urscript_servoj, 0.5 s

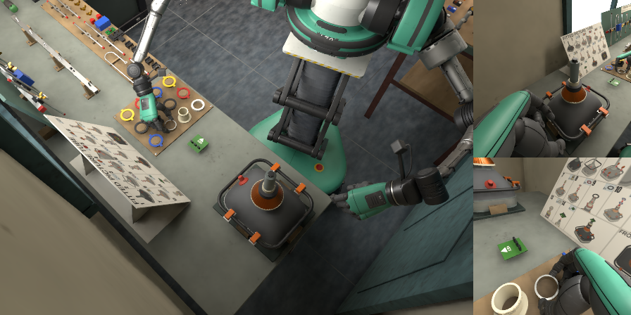R joints 37 80 -70 76 155 -43 -61, 408 -430 15, -14 47 -87, 96 30 1, 24, tips 16 18 124, 16 72 125, 7 43 73, -10 40 65, -21 39 58. L joints 57 55 -40 92 101 -75 -4, 512 198 265, -30 -37 -88, -78 62 1, 21, tips 15 -21 125, 15 -72 125, 6 -43 74, -10 -40 66, -21 -39 60. Torso joints 267. Base. Camera 932 95 1152, -40 -19 -90, -42 91 0
servoj([0.6495, 1.4039, -1.2147, 1.3177, 2.7071, -0.7423, -1.0578]) # right
rq_move(191) # right
set_thumb([0.016, 0.018, 0.124]) # right
set_index([0.016, 0.072, 0.125]) # right
set_middle([0.007, 0.043, 0.073]) # right
set_ring([-0.010, 0.040, 0.065]) # right
set_little([-0.021, 0.039, 0.058]) # right
servoj([1.0027, 0.9600, -0.6902, 1.6041, 1.7629, -1.3110, -0.0633]) # left
rq_move(198) # left
set_thumb([0.015, -0.021, 0.125]) # left
set_index([0.015, -0.072, 0.125]) # left
set_middle([0.006, -0.043, 0.074]) # left
set_ring([-0.010, -0.040, 0.066]) # left
set_little([-0.021, -0.039, 0.060]) # left
set_torso([0.267])
set_base([0.000, 0.000, 0.0000])

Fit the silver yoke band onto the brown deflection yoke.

servoj([0.6647, 1.4400, -1.2061, 1.3726, 2.6809, -0.7336, -1.0098]) # right
rq_move(230) # right
set_thumb([0.015, 0.022, 0.124]) # right
set_index([0.015, 0.068, 0.125]) # right
set_middle([0.007, 0.043, 0.067]) # right
set_ring([-0.010, 0.040, 0.059]) # right
set_little([-0.021, 0.039, 0.054]) # right
set_little([-0.021, -0.039, 0.059]) # left
set_base([0.000, 0.000, 0.0004])
